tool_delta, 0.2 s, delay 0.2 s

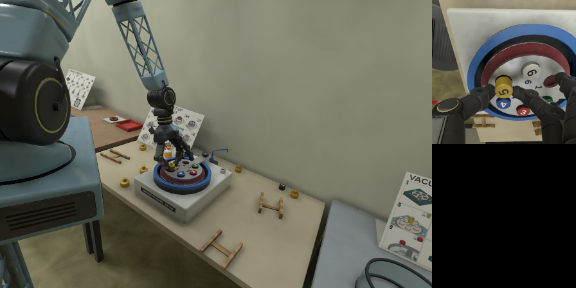R -131 471 791, 20 97 -10, 58 -3 81, 25, tips 0 -26 175, 30 94 176, 0 23 177, -30 96 176. Base. Camera 630, 5 41 91, 99 -13 0

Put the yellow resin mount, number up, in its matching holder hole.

R503500508499501500485t500517494i500500500m500473489r500500500 B500500500
